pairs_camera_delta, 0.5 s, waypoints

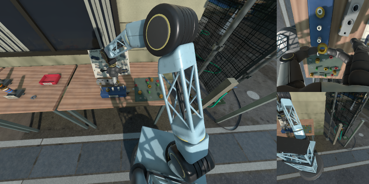R -196 -98 843, 0 58 81, -7 -81 58, 27, tips 0 -28 158, 30 95 176, 0 22 160, -30 108 171. Base. Camera 1627, 0 -57 -82

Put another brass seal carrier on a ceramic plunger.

position x=-53 y=+44 z=+31 rotation rx=+0.0 ry=-0.2 rz=+0.1 grip=-14 thumb thumb_x=+0 thumb_y=+11 thumb_z=-5 index index_x=+0 index_y=+0 index_z=+0 middle middle_x=+0 middle_y=-16 middle_z=-8 ring ring_x=+0 ring_y=+1 ring_z=+0 | base forward=+0 left=+0 turn_left=+0.0
